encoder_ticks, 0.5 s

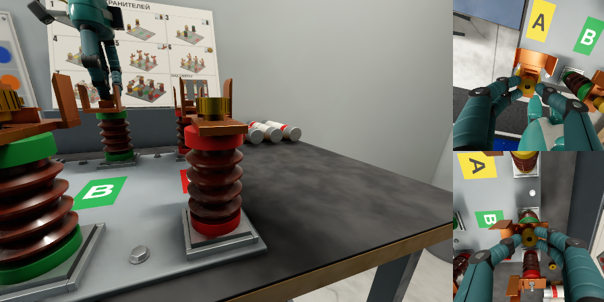R joints 123 30 -70 58 -86 101 -115, 595 -4 154, 0 -1 -100, 98 -17 0, 20, tips 0 -19 146, 12 17 146, -12 19 147. L joints 129 80 -82 130 -67 87 -11, 375 178 153, -1 0 -100, 4 -100 0, 19, tips 0 19 145, 12 -19 147, -12 -16 146. Torso joints 392. Base. Camera 179 -43 142, 85 -44 -29, -46 -89 0
3442,2393,1255,2704,1069,3194,738,20,0,-19,146,12,17,146,-12,19,147,3518,2960,1115,3524,1288,3036,1921,19,0,19,145,12,-19,147,-12,-16,146,392,0,0,2048

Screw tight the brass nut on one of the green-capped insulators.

3448,2393,1243,2700,1083,3187,1500,3,0,-9,142,12,10,144,-12,10,144,3568,2965,1065,3520,1300,3021,2554,27,0,22,145,12,-23,147,-12,-22,147,392,0,0,2048
